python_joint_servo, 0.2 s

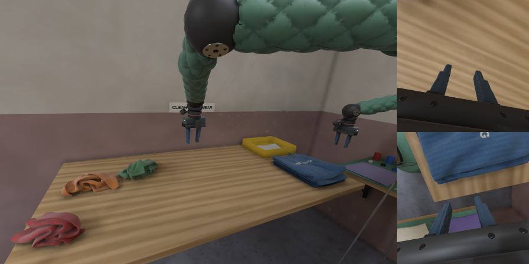R joints 63 70 -96 129 62 -73 -26, 508 -328 206, 0 0 -100, 100 0 0, 44. L joints 79 73 -101 96 84 -68 33, 704 594 236, 0 0 -100, 15 -99 0, 44. Torso joints 935. Base. Camera -76 928 531, 87 -40 -28, -40 -91 7
right.servo_j([1.102, 1.224, -1.668, 2.257, 1.088, -1.266, -0.452])
right.gripper.move(0.044)
left.servo_j([1.373, 1.271, -1.771, 1.670, 1.459, -1.184, 0.579])
left.gripper.move(0.044)
torso.move(0.935)
base.move(0.000, 0.000, 0.000)

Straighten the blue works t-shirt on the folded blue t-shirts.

right.servo_j([1.098, 1.226, -1.670, 2.260, 1.084, -1.265, -0.449])
left.servo_j([1.368, 1.277, -1.768, 1.661, 1.461, -1.182, 0.586])
